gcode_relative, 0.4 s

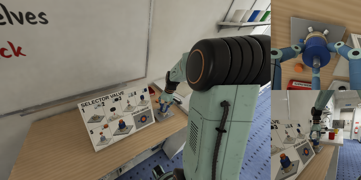R 328 -248 86, -1 1 -100, 40 92 0, 46, tips 0 -31 146, 28 16 146, -26 16 146. Base. Camera 49 167 609, 67 -39 -63, -50 -86 0

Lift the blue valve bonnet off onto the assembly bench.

G91 G1 X0.2 Y0.5 Z1.6 A0.3 B-0.4 C40.6 S31.5
